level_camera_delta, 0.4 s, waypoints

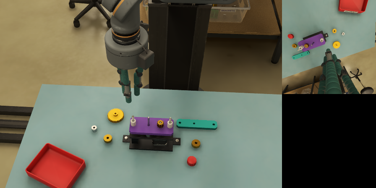R -45 711 615, 0 100 0, -95 0 -31, 23. Base. Camera 857, -2 76 65, 100 2 0

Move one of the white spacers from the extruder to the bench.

R581485453500515499501
